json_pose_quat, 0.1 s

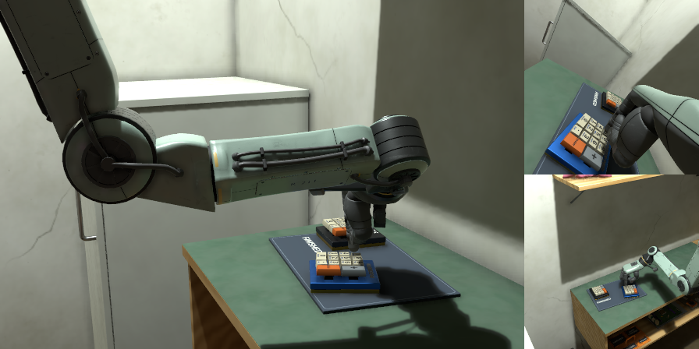R 585 37 64, 12 24 -96, 42 86 27, 0, tips 27 53 97, 23 59 149, 8 52 90, -13 49 80. Camera 61 -713 394, 42 88 -23, 90 -44 -2
{"arm": {"position": [0.585, 0.037, 0.064], "rotation": [0.031, 0.224, 0.965, 0.132], "gripper": 0.000, "thumb": [0.027, 0.053, 0.097], "index": [0.023, 0.059, 0.149], "middle": [0.008, 0.052, 0.090], "ring": [-0.013, 0.049, 0.080]}}

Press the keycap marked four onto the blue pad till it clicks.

{"arm": {"position": [0.576, 0.042, 0.062], "rotation": [0.032, 0.224, 0.965, 0.132], "index": [0.023, 0.058, 0.149]}}
